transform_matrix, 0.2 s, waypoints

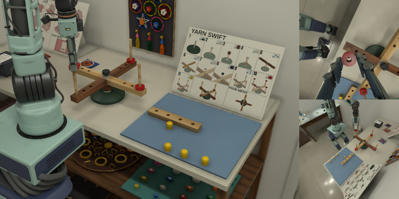R 331 126 1019, 1 0 -100, 78 62 1, 38. Base. Camera -554 -721 1610, 73 43 -54, 50 -86 0
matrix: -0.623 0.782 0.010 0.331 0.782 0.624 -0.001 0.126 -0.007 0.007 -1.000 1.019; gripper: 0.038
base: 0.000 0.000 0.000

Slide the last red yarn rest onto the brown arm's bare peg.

matrix: -0.623 0.782 0.010 0.328 0.782 0.624 0.000 0.128 -0.006 0.008 -1.000 1.015; gripper: 0.034
